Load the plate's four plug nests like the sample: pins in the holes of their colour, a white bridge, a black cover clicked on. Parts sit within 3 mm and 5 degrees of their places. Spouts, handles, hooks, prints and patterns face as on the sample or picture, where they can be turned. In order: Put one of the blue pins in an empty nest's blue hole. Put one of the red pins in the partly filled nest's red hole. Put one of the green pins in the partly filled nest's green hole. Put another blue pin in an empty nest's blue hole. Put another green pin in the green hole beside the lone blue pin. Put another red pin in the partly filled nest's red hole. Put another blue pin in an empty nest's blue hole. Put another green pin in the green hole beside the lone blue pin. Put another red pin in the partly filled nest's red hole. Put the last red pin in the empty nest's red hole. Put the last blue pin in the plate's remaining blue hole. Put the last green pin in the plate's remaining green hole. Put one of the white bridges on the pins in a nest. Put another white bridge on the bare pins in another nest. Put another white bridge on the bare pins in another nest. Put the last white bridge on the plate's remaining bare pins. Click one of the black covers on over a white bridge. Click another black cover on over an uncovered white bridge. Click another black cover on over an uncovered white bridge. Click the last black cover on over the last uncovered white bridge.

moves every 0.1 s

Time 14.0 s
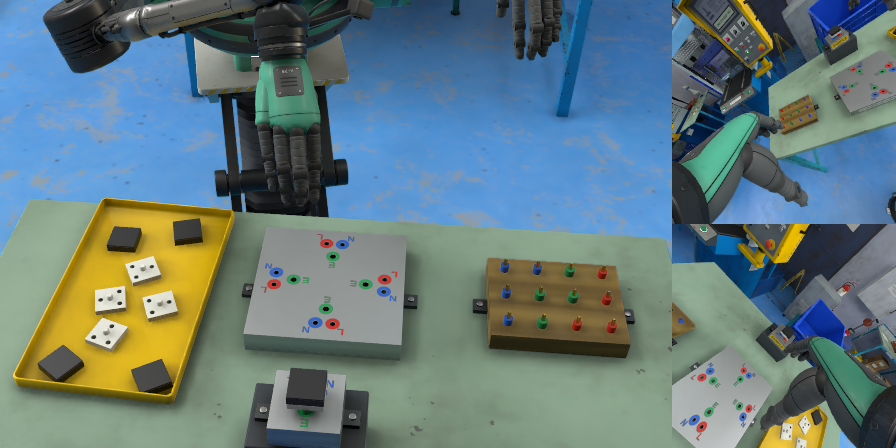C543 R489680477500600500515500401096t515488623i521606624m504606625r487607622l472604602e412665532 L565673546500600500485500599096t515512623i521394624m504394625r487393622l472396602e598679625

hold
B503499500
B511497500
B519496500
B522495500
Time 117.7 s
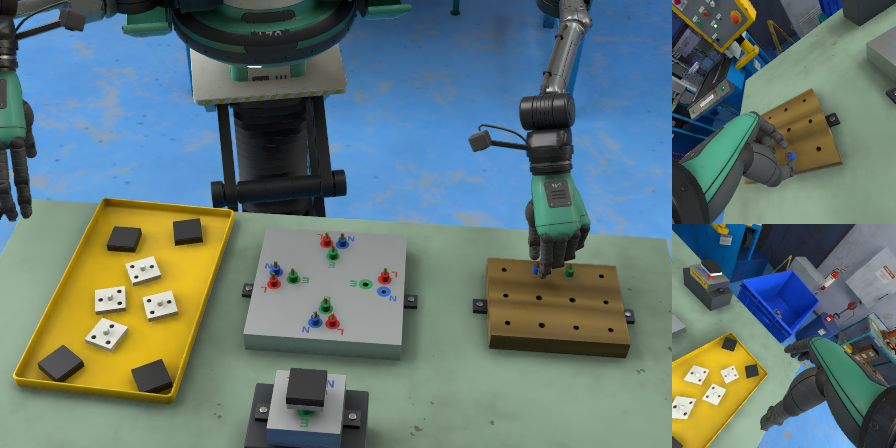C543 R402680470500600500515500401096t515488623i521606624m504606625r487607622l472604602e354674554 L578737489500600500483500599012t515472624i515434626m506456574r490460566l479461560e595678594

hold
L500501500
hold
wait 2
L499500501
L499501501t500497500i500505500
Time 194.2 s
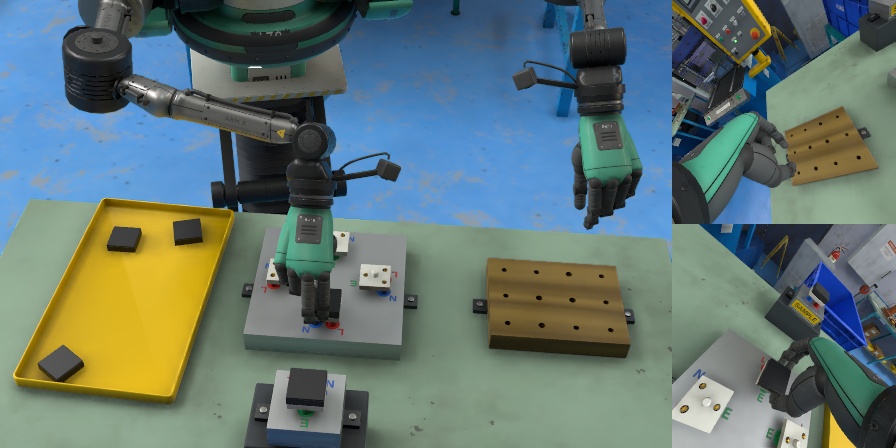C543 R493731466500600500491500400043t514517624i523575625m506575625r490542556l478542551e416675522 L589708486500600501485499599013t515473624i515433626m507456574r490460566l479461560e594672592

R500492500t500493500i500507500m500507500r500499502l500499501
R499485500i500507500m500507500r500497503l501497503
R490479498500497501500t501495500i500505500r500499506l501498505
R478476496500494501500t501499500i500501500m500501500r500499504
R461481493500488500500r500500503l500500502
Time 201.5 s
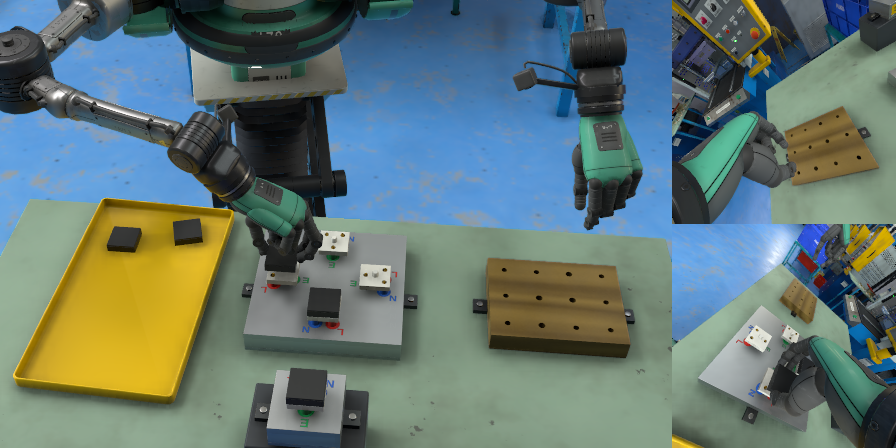C543 R480726485499600499600500491038t515520624i523573625m506573625r490543556l478541551e385680528 L589709486500600501485499599013t515473624i515433626m507456574r490460566l479461560e594672592

hold
R500501500500500499500
R500500500
hold
hold
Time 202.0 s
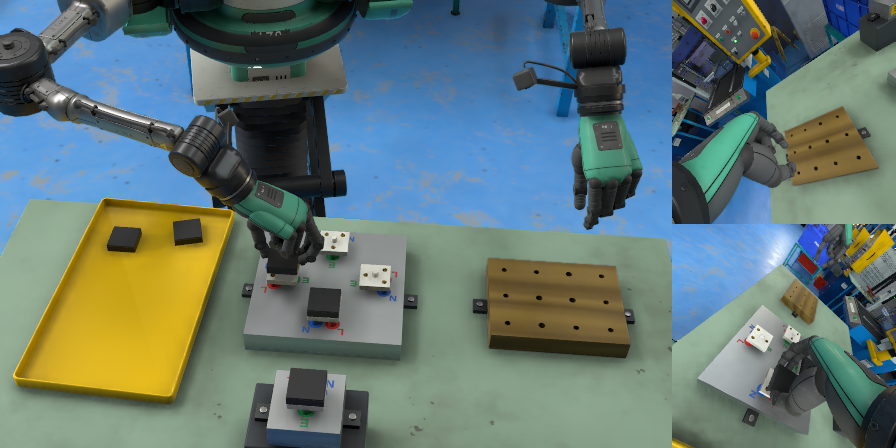C543 R481727485500600499600500491038t515520624i523573625m506573625r490543556l478541551e385680528 L589708486500600501485499599013t515473624i515433626m507456574r490460566l479461560e594672592

hold
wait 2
R499502501500501500500
R499504503
R499505503500501500500
R499505501500501500500
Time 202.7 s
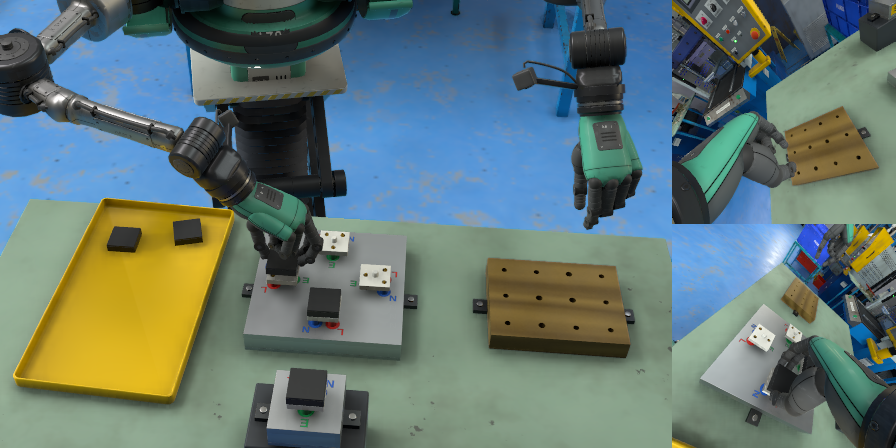C543 R480729486500600499599500490038t515520624i523573625m506573625r490543556l478541551e384681529 L589708486500600501485499599013t515473624i515433626m507456574r490460566l479461560e594672592

R500505501
R500506501
R500506501
R500506500
R500506500
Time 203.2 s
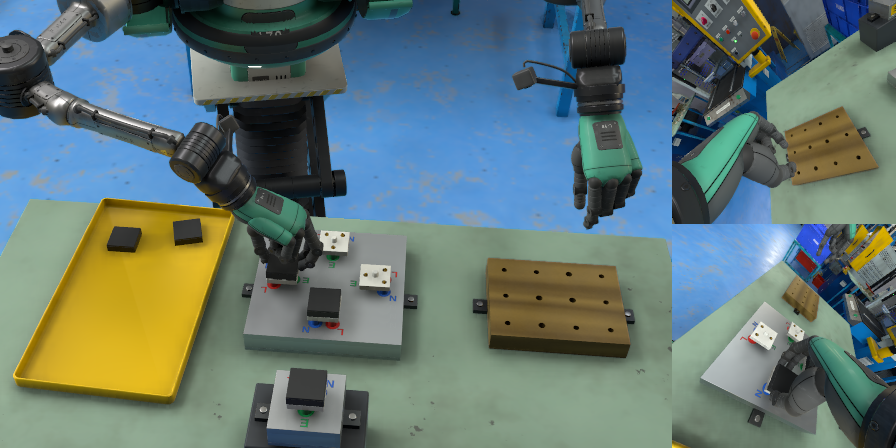C543 R481731486501600499599499489038t515520624i523573625m506573625r490543556l478541551e384682529 L589708486500600501485499599013t515473624i515433626m507456574r490460566l479461560e594672592

R500508500
R500510500
R500513500
R499514500
R499516500
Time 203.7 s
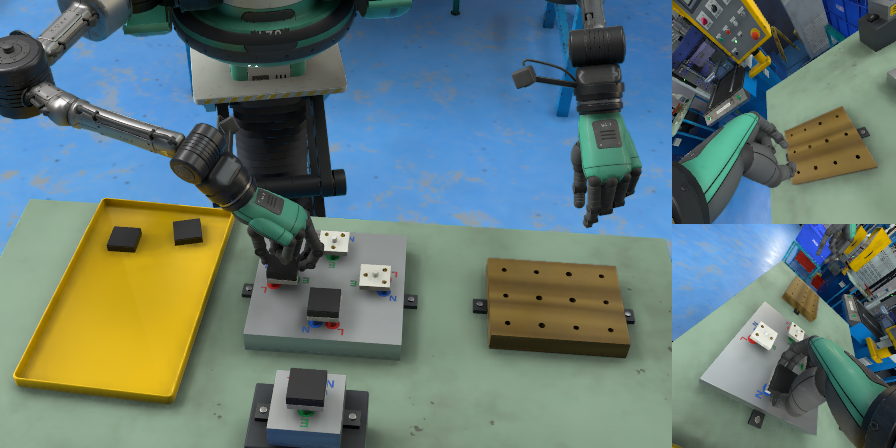C543 R481731486501600498599499489038t515520624i523572625m506573624r490543556l478541551e384682529 L589708487500600500485500599013t515473624i515433626m507456574r490460566l479461560e594672592

R499517500
R499517500
hold
hold
R498508500t502521496i499490498m500491498e500498500
R498501500t500502500i500499500m500499500
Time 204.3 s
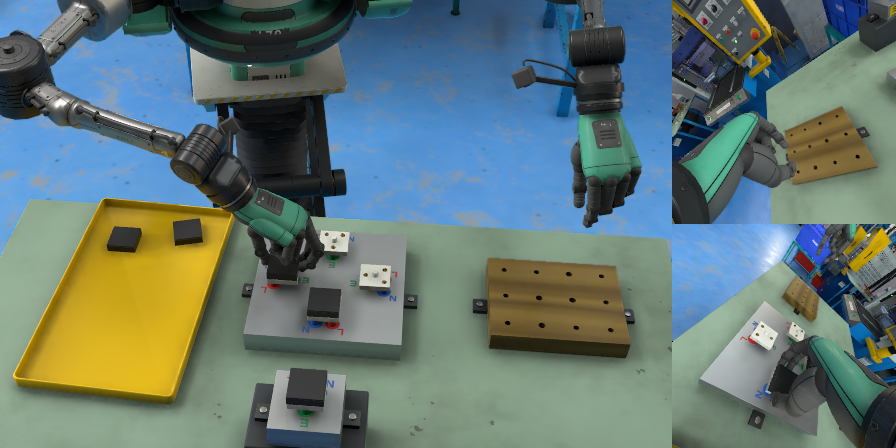C543 R481731486501600498599499489038t514520624i523572625m506573624r490543556l478541551e384682529 L589708487500600500485500599013t515473624i515433626m507456574r490460566l479461560e594672592

R499499500t500499500i500501500m500501500
R499499500t500499500i500501500
Rt500499500i500502500m500502500
R499498501t500498500i500502500m500502500
R500493500t500493500i500508500m500508500r500499502l500499502
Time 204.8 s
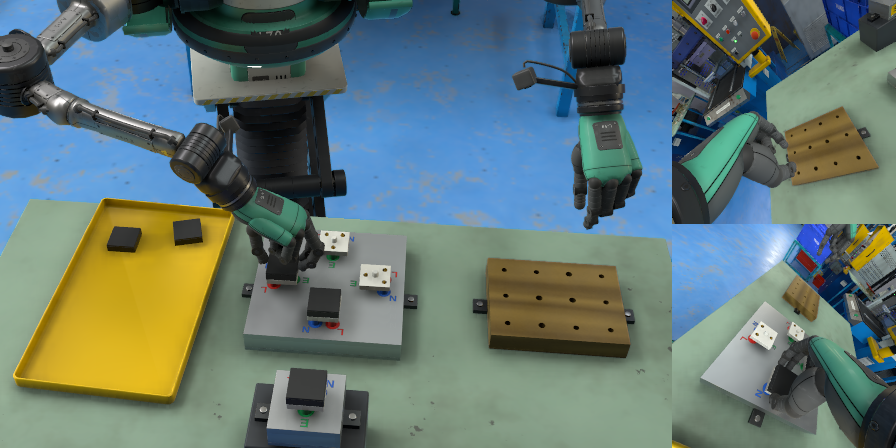C543 R480731486500600499599500489044t514516624i523575625m506576624r490543556l478541551e384681529 L589708486500600501485499599013t515473624i515433626m507456574r490460566l479461560e594672592

R499487500t501494500r500500504l500499503
R493480503t501496500i500505500m500505500r500499504
R483476507t501500500m500501500r500498506l501498504
R468480513m500500501r500498505
R455489517r500500503l501499503
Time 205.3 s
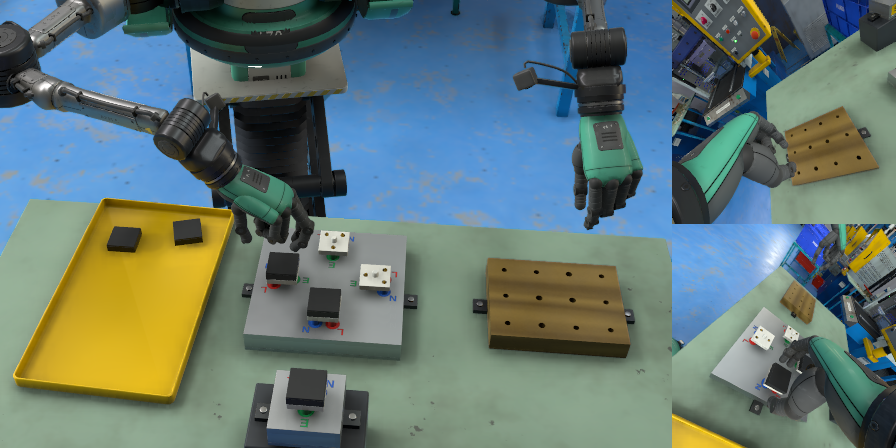C543 R474722489500600499599500489056t515512624i523582625m506582625r490541563l479539556e378678532 L589708486500600501485499599013t515473624i515433626m507456574r490460566l479461560e594672592

R448496520r500500502e457497530
R447499520501499501500r500500502l500500502
R448500520
R448499520
R447500521l500500501
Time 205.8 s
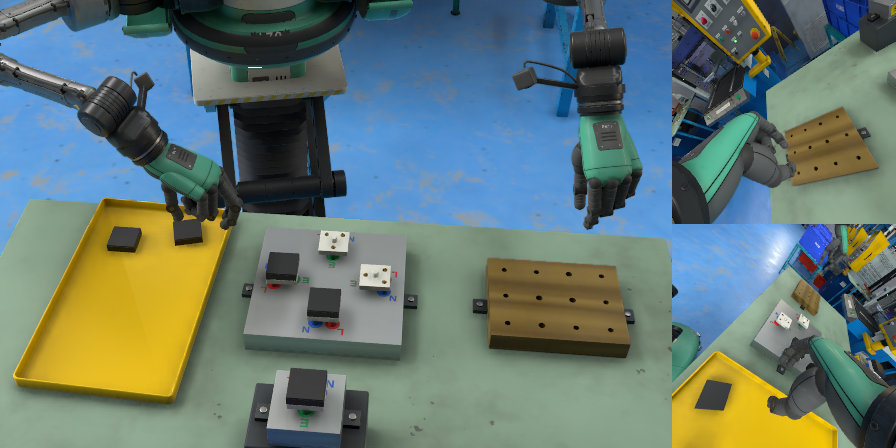C543 R447721498500600499599500490055t515512624i523582625m506582625r490541566l478539559e357678549 L589708486500600501485499599013t515473624i515433626m507456574r490460566l479461560e594672592

R447500521
R448502521501499500500
R450505519
R457515516
R466525513
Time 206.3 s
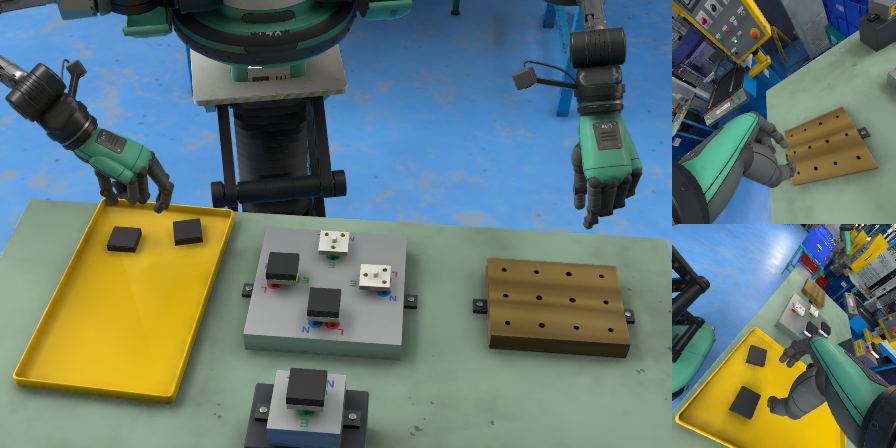C543 R422723508500600498600500491055t515512624i523582625m506582625r490541566l478539560e345678572 L589708486500600501485499599013t515473624i515433626m507456574r490460566l479461560e594672592

R478532509
R487532505
R494527502
R498519500
R500510500
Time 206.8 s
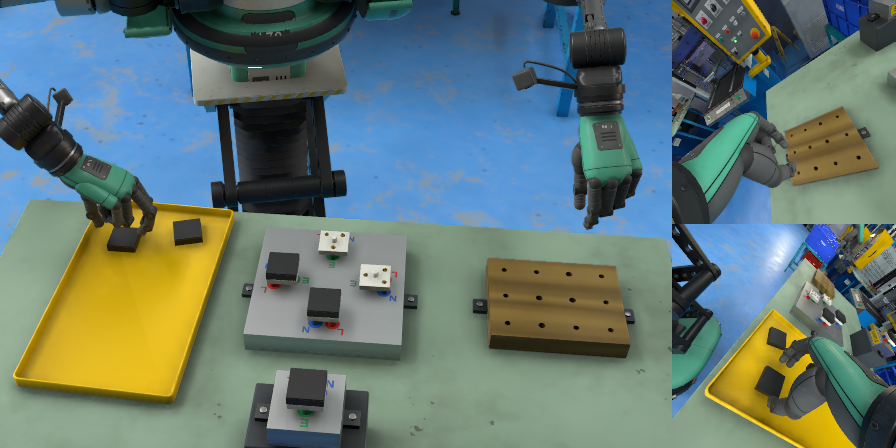C543 R416737511499600499600500491055t515512624i523582625m506582625r490541566l478539560e343679577 L589708486500600501485499599013t515473624i515433626m507456574r490460566l479461560e594672592

hold
hold
hold
hold
R499503500
R499506501500499500500
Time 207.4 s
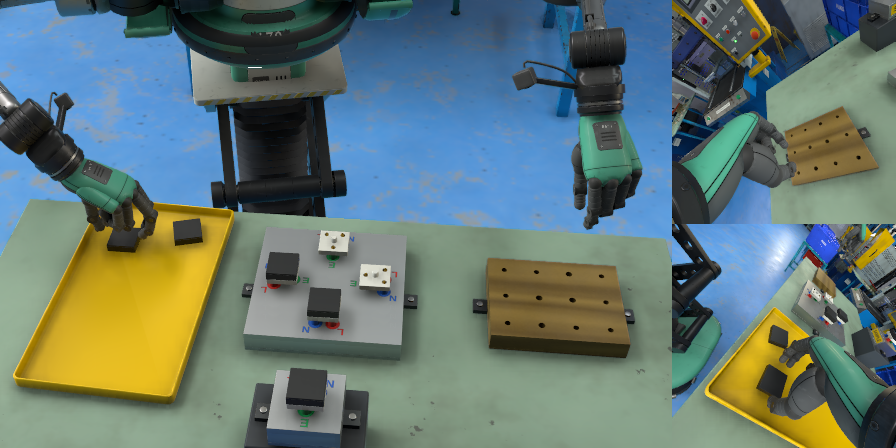C543 R415739511499600499600501491055t515512624i523582625m506582625r490541566l478539560e343679577 L589708486500600501485499599013t515473624i515433626m507456574r490460566l479461560e594672592

R499510501
R500511500
R500510500
R500507500
R500504500
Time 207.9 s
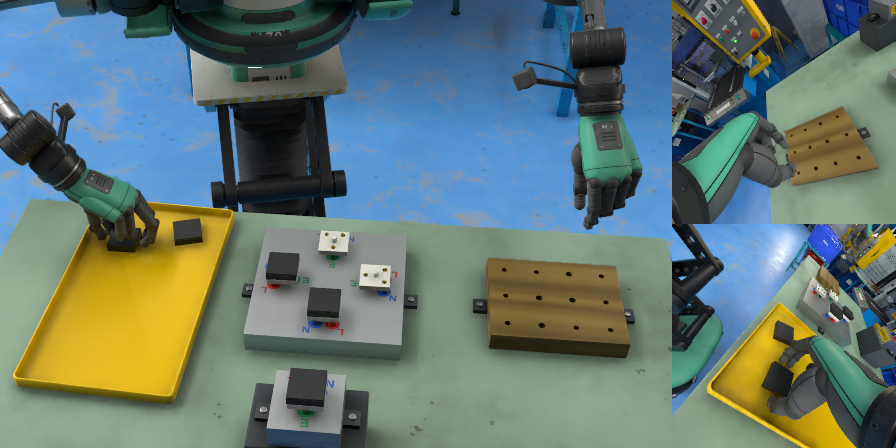C543 R415743511499600499600501492055t515512624i523582625m506582625r490541566l478539560e344679576 L589708486500600501485499599013t515473624i515433626m507456574r490460566l479461560e594672592

hold
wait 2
Rt500505500i500495500m500495500
hold
Rt500505500i500495500m500495500
Rt500504500i500496500m500495500
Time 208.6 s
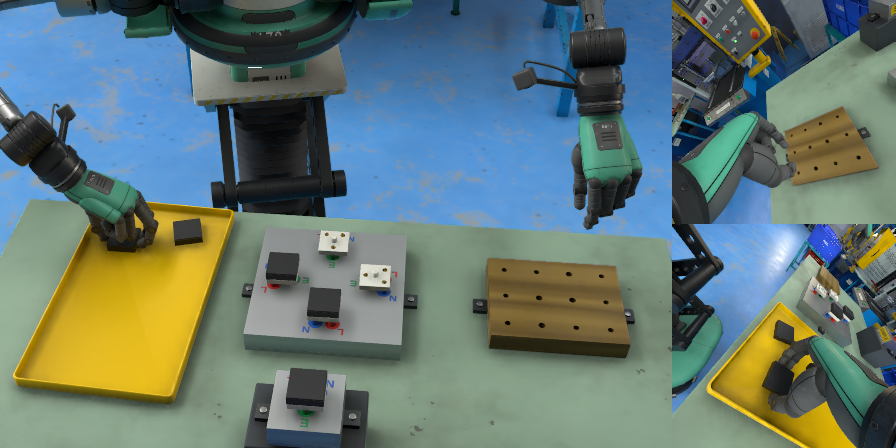C543 R415744511499600499600501492046t515516624i523577625m506577625r490541566l478539560e344680576 L589708486500600501485499599013t515473624i515433626m507456574r490460566l479461560e594672592

Rt500504500i500496500m500495500
Ri500496500m500495500
Rt500499500i500501500m500499500
Rt501513498i500495499m500494498r500500499l501501499
Rt502526494i499489498m500489496r500500497l501501497
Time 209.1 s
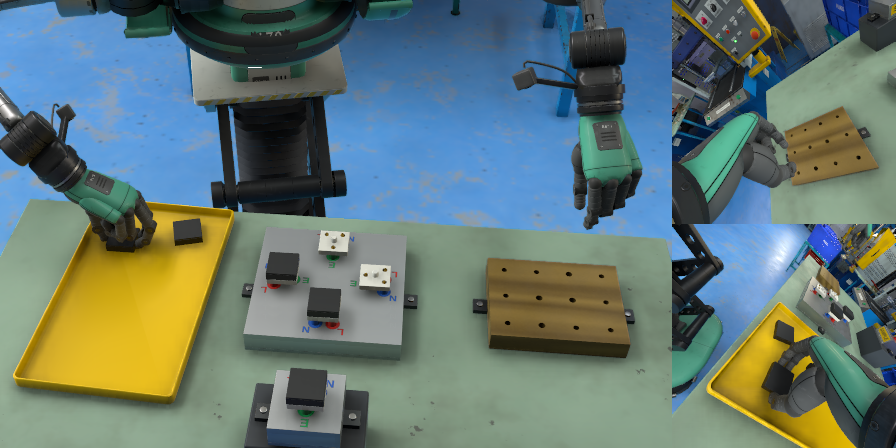C543 R415744511499600499600501492041t515518624i523574625m506574625r490541566l478539559e344680576 L589708486500600501485499599013t515473624i515433626m507456574r490460566l479461560e594672592

Rt503536489i499483496m500484494
R500497501t502534489m500484494r500500497l501500497
R500491501t502534489i498482496m499482494r500500497l500500498
R500481500l500500498
R501471499t503534489r500500497l500500498
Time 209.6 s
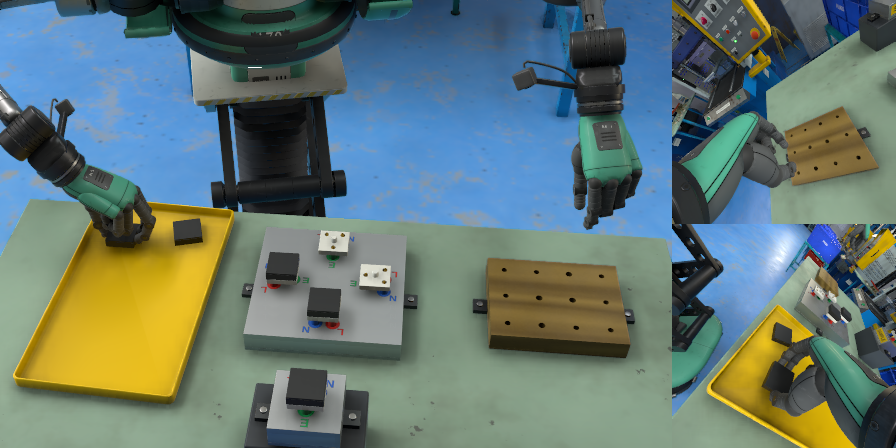C543 R415740511499600499600501492038t515520624i523573625m506573625r490541561l479540555e344679577 L589708486500600501485499599013t515473624i515433626m507456574r490460566l479461560e594672592

R509463498
R520459497r500501497l500501498
R533464495
R545476493e511498466
R552488492r500501498l500501498
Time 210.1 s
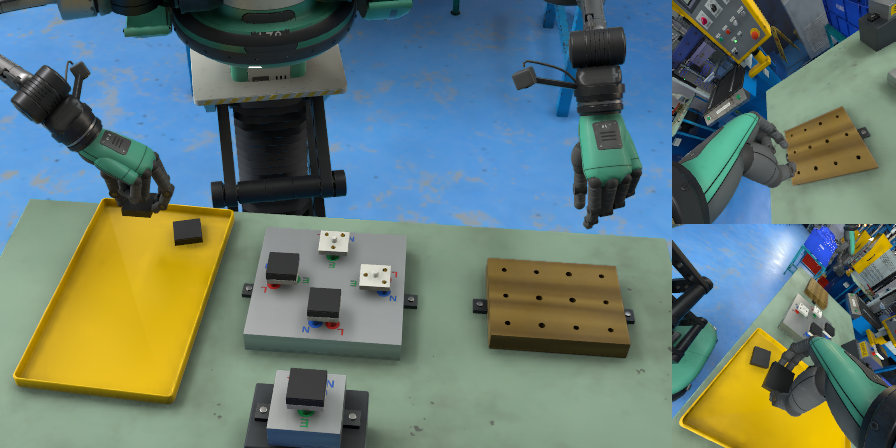C543 R428723509500600499600500492038t515520624i523573625m505573625r490541558l478541553e346678568 L589708486500600501485499599013t515473624i515433626m507456574r490460566l479461560e594672592

R555495492
R555500492
R555500492
R555500492e533498459
R556500492e535496462
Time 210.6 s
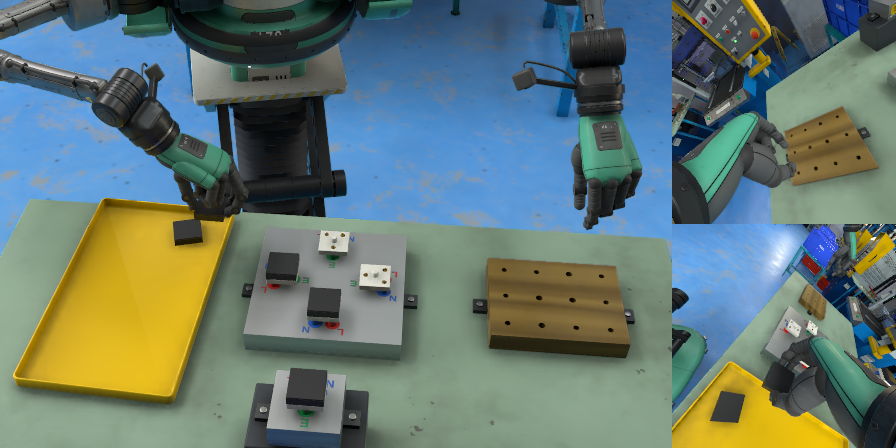C543 R456722505499600500600501492038t515520624i523573625m505573625r490542556l478541551e360678546 L589708486500600501485499599013t515473624i515433626m507456574r490460566l479461560e594672592

R556500492e537497465
R555500492e541499467
R555501492e544499470
R554501491499501499500e545499474
R551502492e544499479
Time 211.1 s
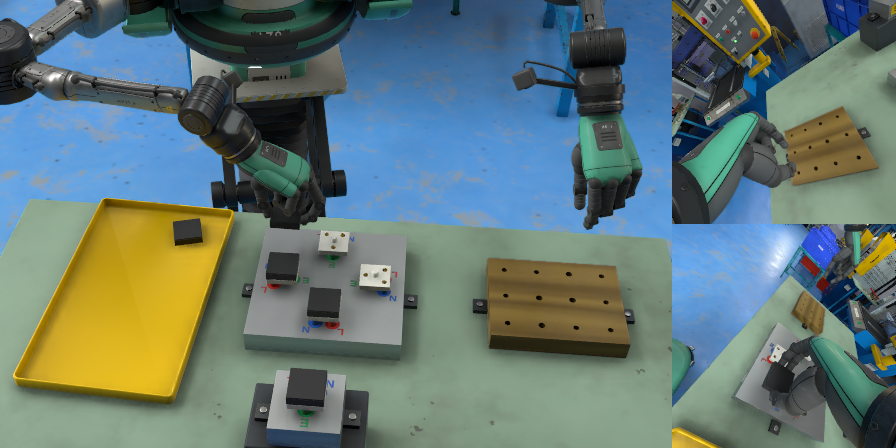C543 R484722501500600500600500491038t515520624i523573625m505573625r490542556l478541551e382677530 L589708486500600501485499599013t515473624i515433626m507456574r490460566l479461560e594672592

R546507493e541502483
R534510494e531503489
R519513497
R507510498
R501506500
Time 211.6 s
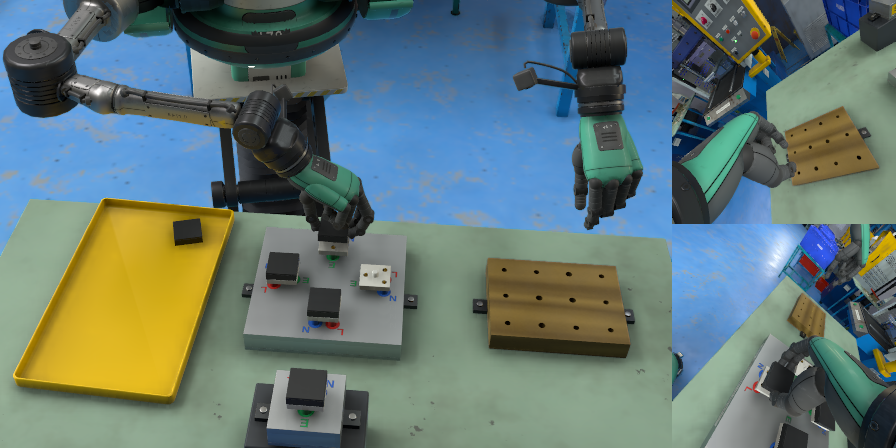C543 R499727498500600500600500491038t515520624i523573625m505573625r490542556l478541551e395678525 L589708486500600501485499599013t515473624i515433626m507456574r490460566l479461560e594672592

hold
hold
hold
hold
R499501500501499500500
R499503500502498500500
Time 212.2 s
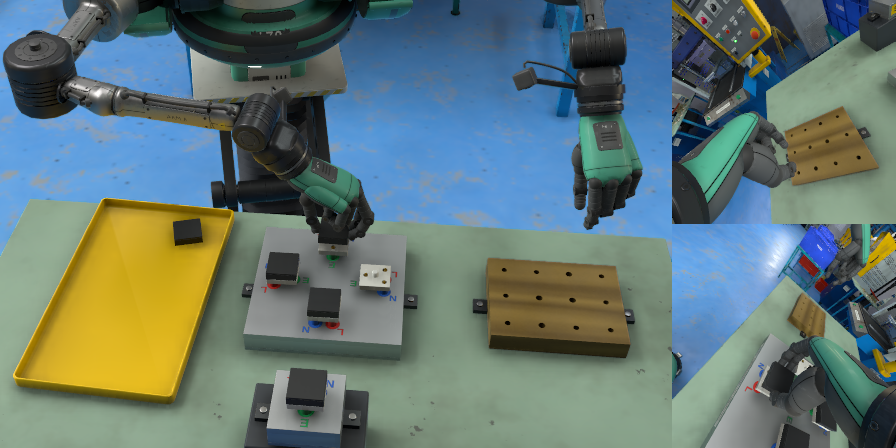C543 R499727498500600500600500491038t515520624i523573625m505573625r490542556l478541551e395679525 L589708486500600501485499599013t515473624i515433626m507456574r490460566l479461560e594672592

R500505500502498500500
R500505500
R500505501
R499506501
R499506501501500501500
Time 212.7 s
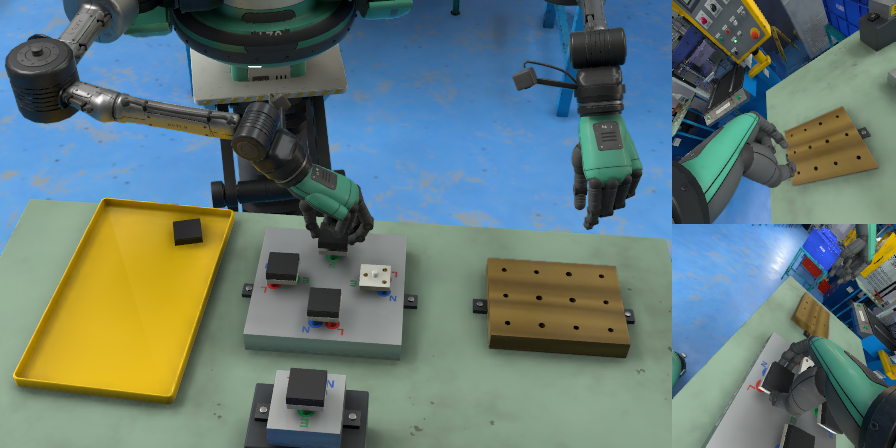C543 R499730498500600501600500493038t515520624i523573625m505573625r490542556l478541551e396681525 L589708486500600501485499599013t515473624i515433626m507456574r490460566l479461560e594672592

R500506501
R500506500
R500509500500500500500t502535488r499501499
R500511500
R499513500
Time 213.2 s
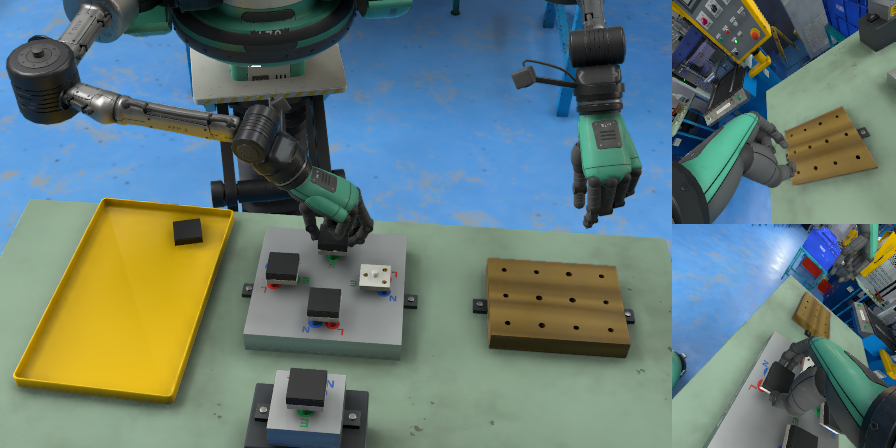C543 R499731499501600502600500493038t515520624i523573625m505572625r490543556l478541551e396681525 L589708487500600500485500599013t515473624i515433626m507456574r490460566l479461560e594672592

R499515500
R499517500
R499518500
hold
hold
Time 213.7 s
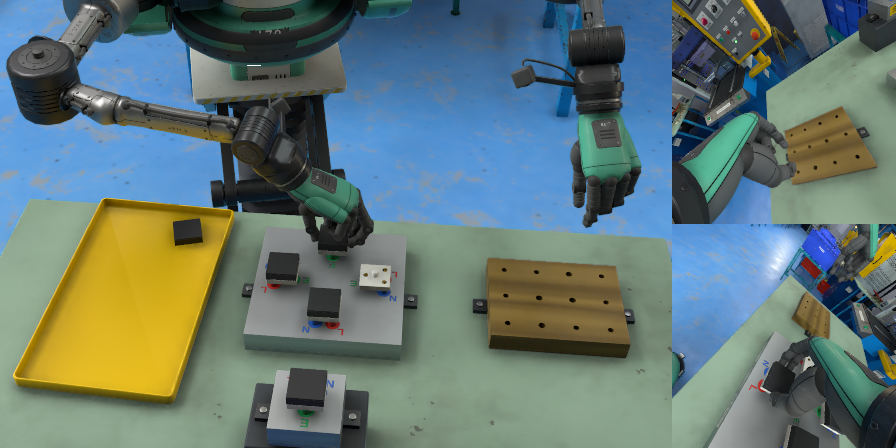C543 R499732499501600501600499493038t515519624i523572625m505572624r490543556l478541551e396682525 L588708487500600500485500599013t515473624i515433626m507456574r490460566l479461560e594672592

R499508500t503531491i499486497m500486496
R499501500t501513498i500494499m500494499
R499500500t500499500i499500500m500499500
R499500500t500499500i500501500m500501500
R499499500t500499500i500502500m500502500
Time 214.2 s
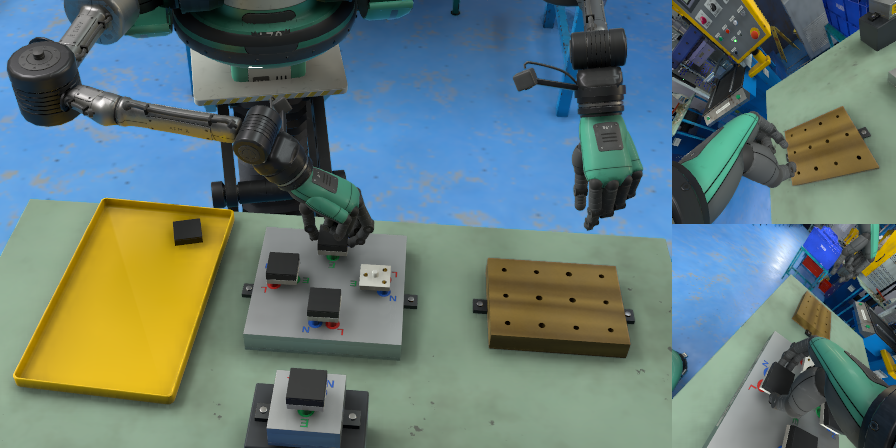C543 R499731498500600502600500493042t515517624i522573625m505573625r490543556l478541551e396682525 L589709486500600501485499599013t515473624i515433626m507456574r490460566l479461560e594672592

R499498501t500499500i500502500m500502500
R500493500t500496500i500504500m500504500r500500501
R499487500t500494500i500507500m500507500r500499502l501498503e498491500
R491479503498499500500t500495500i501506500m501506500r500498506l501498505e491487502
R480476507497497500500t500498500r500499504l500499504e480488506
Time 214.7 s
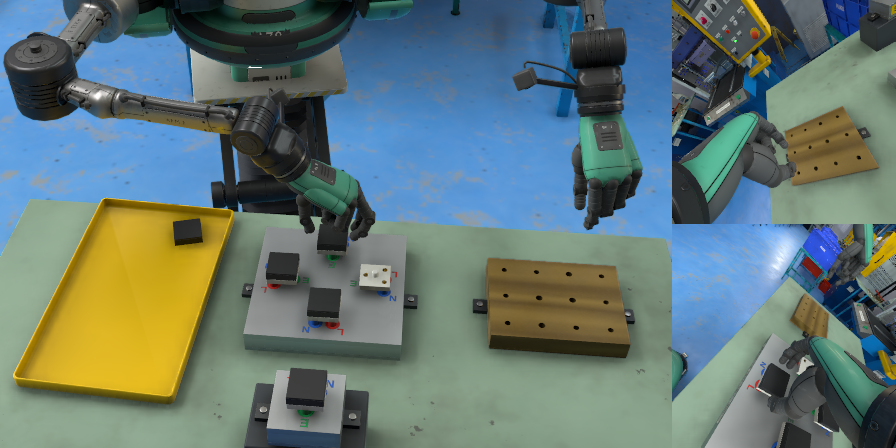C543 R498726499500600501600500494054t515512624i523580625m505580625r490542558l479540553e394679525 L589709486500600501485499599013t515473624i515433626m507456574r490460566l479461560e594672592

R465480510498495500500r500499506l500500502e467494512
R452490514499494500500r500499505l500500502e457499518
R445496516500493500500e451503524
R444499516501493500500r500500502e454504527
R444500516501493500500r500500501l501500502e456504531
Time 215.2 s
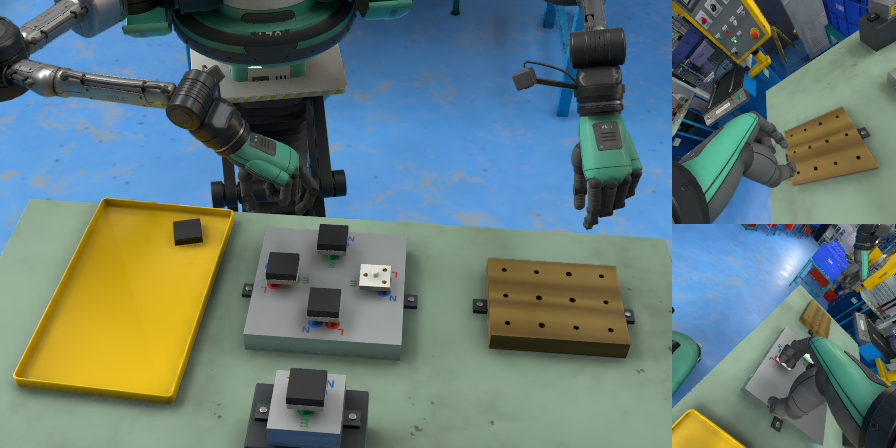C543 R475721505500600498600500504055t515511624i524581625m506581625r490540565l478539557e374678534 L589708486500600501485499599013t515473624i515433626m507456574r490460566l479461560e594672592

R444500516501493500500e459503534
R444502516501493501500e462503536
R446504515501493501500l500500501e466502537
R453514513501493501500l500500501e472504534
R463523511501495500500e481506528
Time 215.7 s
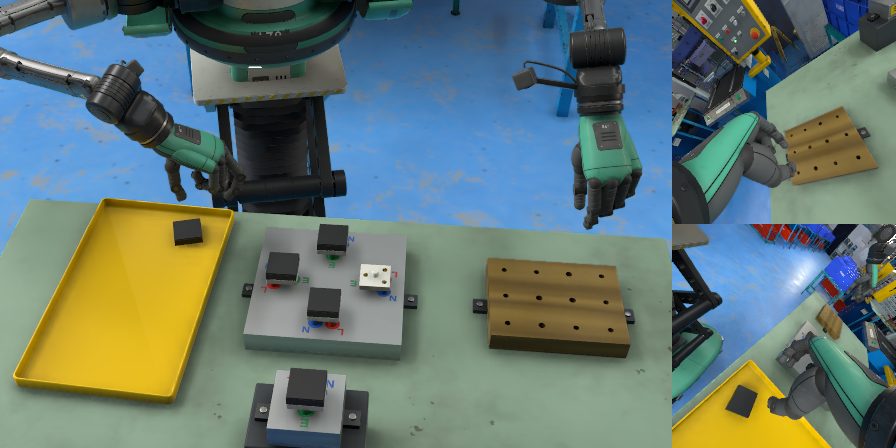C543 R448723513500600498599500515055t515511624i524581625m506581625r490540566l478539559e355679553 L589708486500600501485499599013t515473624i515433626m507456574r490460566l479461560e594672592

R475532508501497500500e489507519
R485534504501498500500e493504511
R493529502e498504503
R498520500e500504500
R500510500e501504500
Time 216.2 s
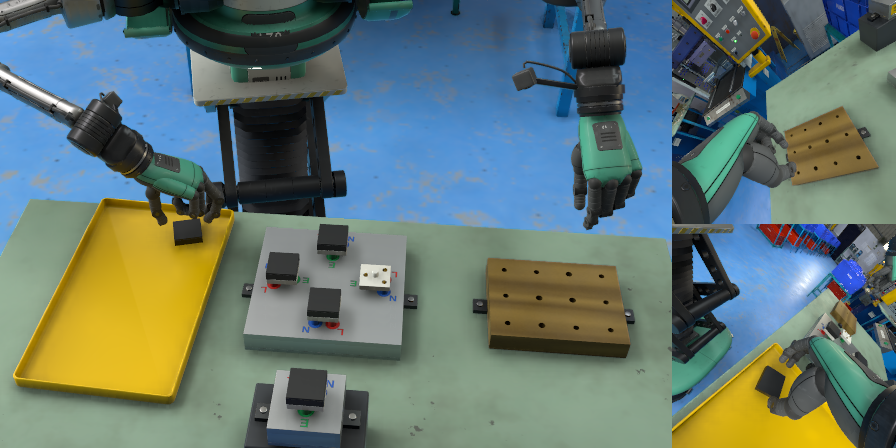C543 R440737515500600499598500519055t515511624i524581625m506581625r490540566l478539559e351682558 L589708486500600501485499599013t515473624i515433626m507456574r490460566l479461560e594673592

hold
hold
R500500500
hold
hold
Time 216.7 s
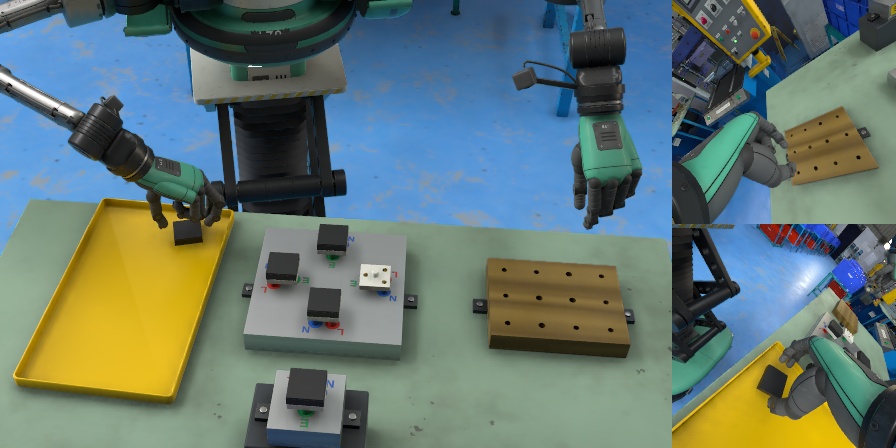C543 R440738515500600499598500519055t515511624i524581625m506581625r490540566l478539559e352683558 L589708486500600501485499599013t515473624i515433626m507456574r490460566l479461560e594672592

hold
hold
R500504500
R500510500500499500500
R500513500
R500512500
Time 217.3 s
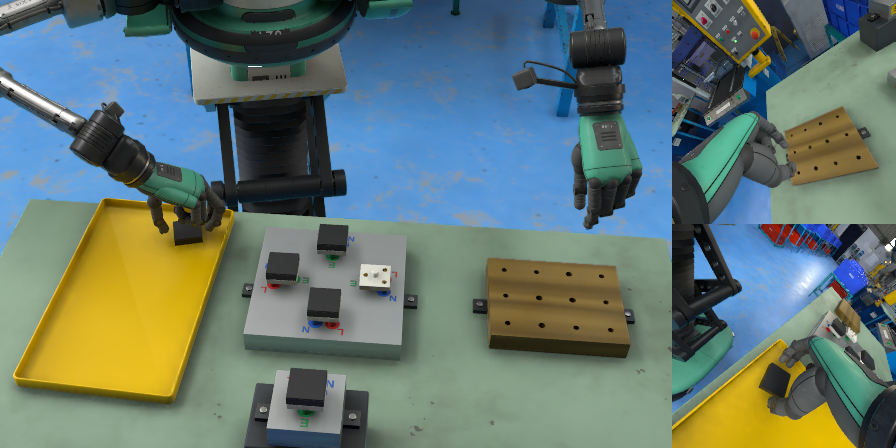C543 R440742515500600499598500520055t515511624i524581625m506581625r490540566l478539559e352684558 L589708486500600501485499599013t515473624i515433626m507456574r490460566l479461560e594672592

R499507500
hold
hold
hold
Rt500506500i500495500m500495500
hold
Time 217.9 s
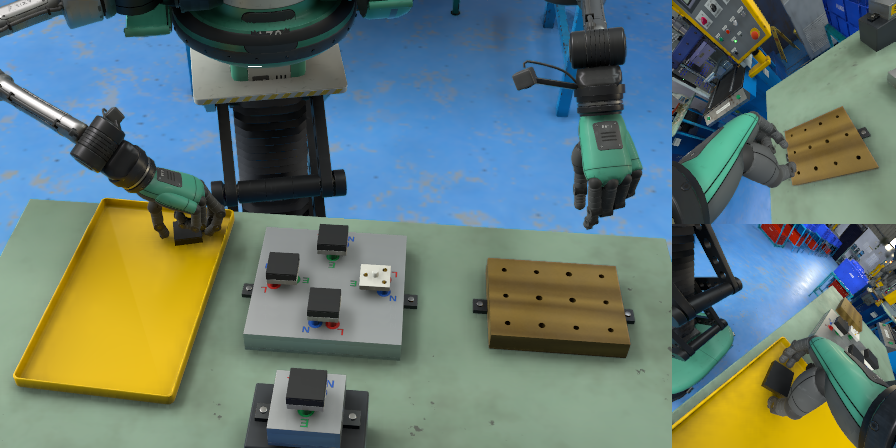C543 R440743515500600499598500520054t515512624i524581625m506581625r490540566l478539559e352684558 L589708486500600501485499599013t515473624i515433626m507456574r490460566l479461560e594672592

Ri500495500
Rt500504500i500495500m500495500
Rt500504500
Ri500496500m500495500
Rt501505500i500498500m500498500
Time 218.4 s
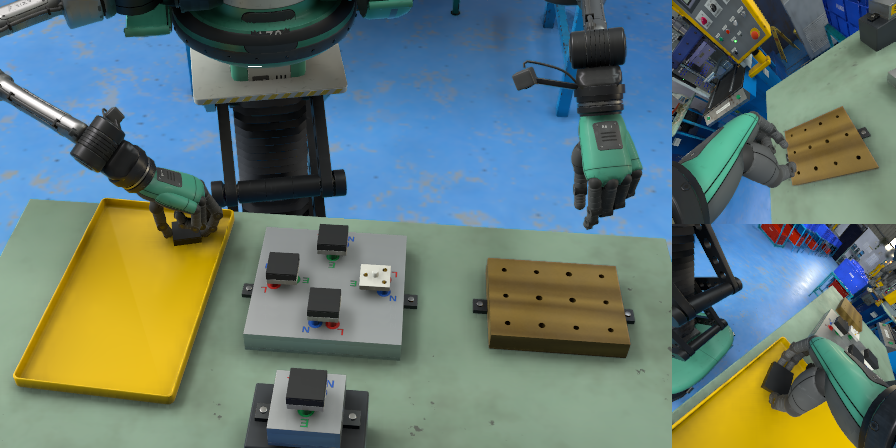C543 R440743515500600499598500520042t515517624i524574625m506574625r490540566l478539559e352684558 L589708486500600501485499599013t515473624i515433626m507456574r490460566l479461560e594672592

Rt502519497i499492499m500492498r500500498l500500498
Rt503532491i498486497m500487495r500500497
Rt503535489i498484496m499484494l501500497
R500496500t503535488i498481495m499481493r500500497
R500490500r500500497l501501498
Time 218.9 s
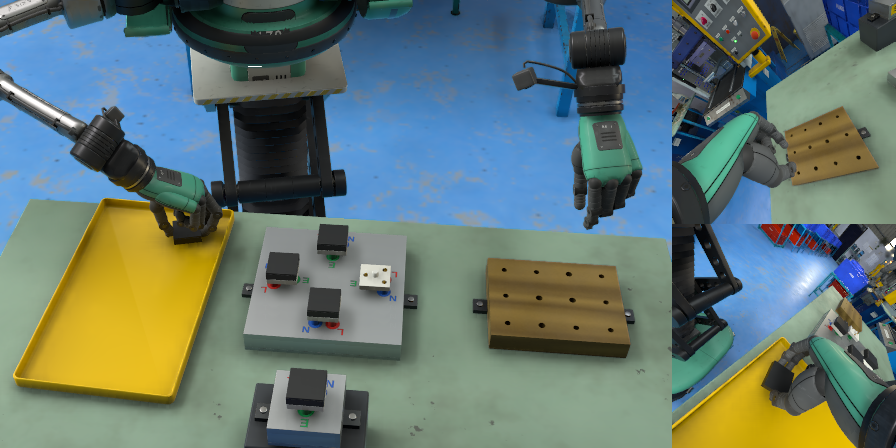C543 R440743515500600499598500520038t515521624i523574625m506573625r490540562l479539556e352684558 L589708486500600501485499599013t515473624i515433626m507456574r490460566l479461560e594672592

R501479500l501501498
R503467499m500482494r500500497l500501498
R512460495500501500500
R525459488500503500500t502534488r500501497l500500498e513491478
R538467482501505500500e524492466
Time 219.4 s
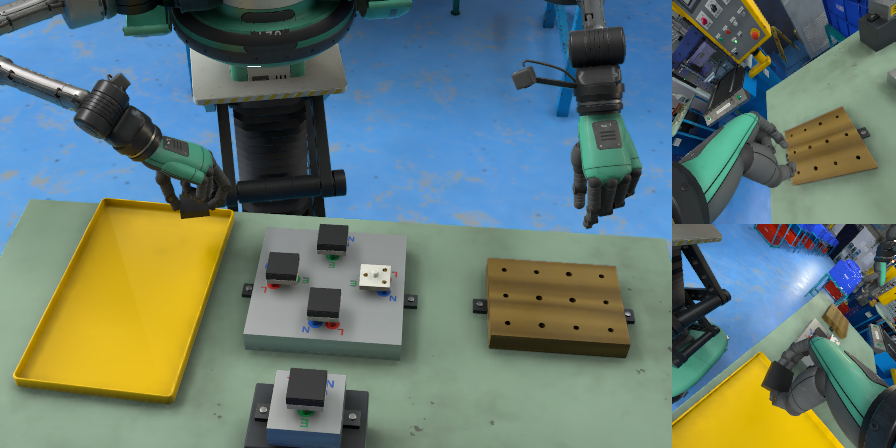C543 R447725512501600499599500517038t515521624i523574625m507573625r490540558l479541553e354681554 L589708486500600501485499599013t515473624i515433626m507456574r490460566l479461560e594672592

R547481477500505500500r500501498l500501498e533495460
R553492475500506500500e538497460
R554499475500506500500
R554500475499506500500r500501499
R554501475499506500500
